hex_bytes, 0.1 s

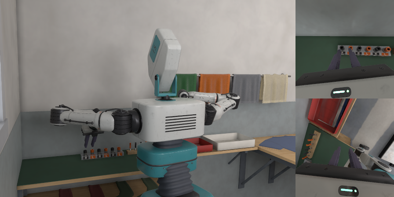R 202 438 1670, -5 99 13, 65 13 -75, 34. L -357 513 1667, -28 83 48, 86 0 51, 32. Base. Camera 609, 0 13 99, 100 -2 0

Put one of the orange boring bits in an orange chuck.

800800800800800800BC07D48A37C08237A47C9C03800800800
